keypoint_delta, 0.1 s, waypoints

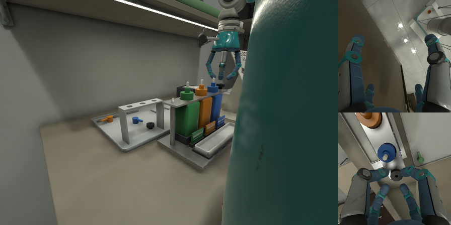R 175 45 472, -2 100 0, 39 1 92, 32, tips 0 -23 123, 23 0 123, 0 23 123, -23 0 123. L -445 -55 -292, 0 100 0, 51 0 86, 126, tips 0 73 123, 73 0 123, 0 -73 123, -73 0 123. Base. Head -60 20. Camera 222, 0 35 94, 100 0 0

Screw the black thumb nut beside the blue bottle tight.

R503509503535500499466499503t500500500i500500500m500500500r499500500 L500500500499501501499501501 B499500500 E502500
